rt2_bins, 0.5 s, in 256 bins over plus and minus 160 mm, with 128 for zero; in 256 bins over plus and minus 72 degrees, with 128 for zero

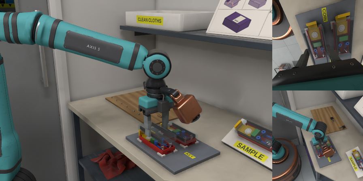R 482 -318 71, 0 0 -100, 100 -3 0, 58. Camera -48 -973 482, 54 78 -31, 82 -57 -2

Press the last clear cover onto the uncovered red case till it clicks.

0 128 128 119 128 128 129 148
